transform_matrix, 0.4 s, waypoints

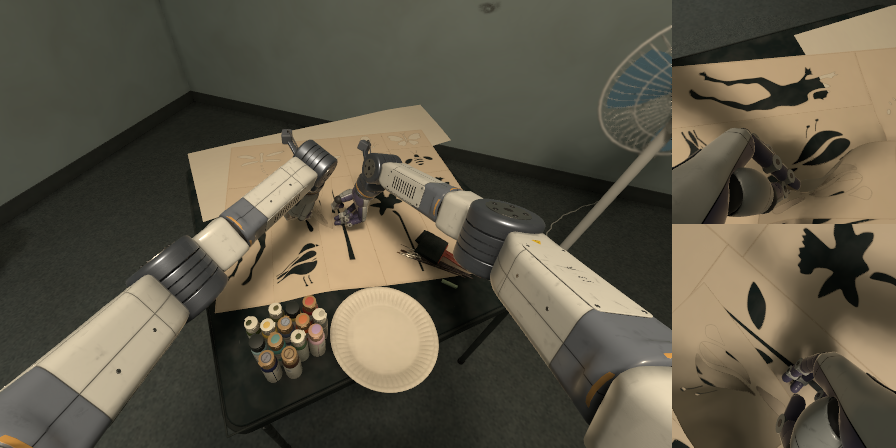R 720 -44 52, 2 86 -51, 27 -50 -82, 35, tips 21 44 80, 21 97 126, 3 91 126, -10 40 66, -22 39 60. L 724 14 99, 57 -36 -74, 23 -80 56, 6, tips 11 -52 122, 24 -49 125, 6 -96 126, -10 -43 56, -22 -41 51. Base. Head -5 48. Camera 126 -7 664, 67 -6 -74, -9 -100 0
right matrix: 0.962 0.272 0.022 0.720 0.122 -0.499 0.858 -0.044 0.245 -0.823 -0.513 0.052; gripper: 0.035; thumb: 0.021 0.044 0.080; index: 0.021 0.097 0.126; middle: 0.003 0.091 0.126; ring: -0.010 0.040 0.066; little: -0.022 0.039 0.060
left matrix: 0.786 0.227 0.574 0.724 0.490 -0.796 -0.355 0.014 0.376 0.561 -0.737 0.099; gripper: 0.006; thumb: 0.011 -0.052 0.122; index: 0.024 -0.049 0.125; middle: 0.006 -0.096 0.126; ring: -0.010 -0.043 0.056; little: -0.022 -0.041 0.051
base: 0.000 0.000 0.000
head: -0.088 0.837

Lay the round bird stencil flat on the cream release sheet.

right matrix: 0.967 0.255 0.011 0.715 0.118 -0.485 0.867 -0.042 0.226 -0.837 -0.499 0.042; gripper: 0.043; thumb: 0.021 0.044 0.081; index: 0.021 0.098 0.125; middle: -0.001 0.108 0.123; ring: -0.010 0.040 0.067
left matrix: 0.801 0.245 0.546 0.727 0.463 -0.833 -0.304 0.013 0.380 0.496 -0.780 0.099; gripper: 0.009; thumb: 0.015 -0.049 0.124; index: 0.023 -0.045 0.124; middle: 0.006 -0.100 0.126; ring: -0.010 -0.042 0.060; little: -0.021 -0.041 0.053
base: 0.000 0.000 -0.001
